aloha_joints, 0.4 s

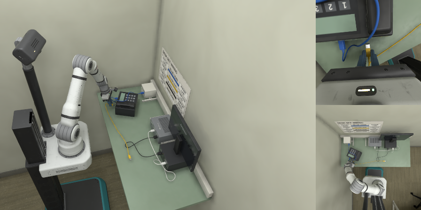R joints -59 35 115 -29 32 106, 363 388 53, 24 -10 -96, -37 -93 1, 13. Torso joints 590. Base. Camera 187 -1031 1458, 27 66 -70, 96 -28 10
[-1.026, 0.605, 2.000, -0.513, 0.558, 1.843, 0.12, 0.590, 0.000, 0.000, 0.000]

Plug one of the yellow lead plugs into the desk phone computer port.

[-1.015, 0.603, 2.001, -0.514, 0.557, 1.834, 0.05, 0.590, 0.000, 0.000, 0.000]
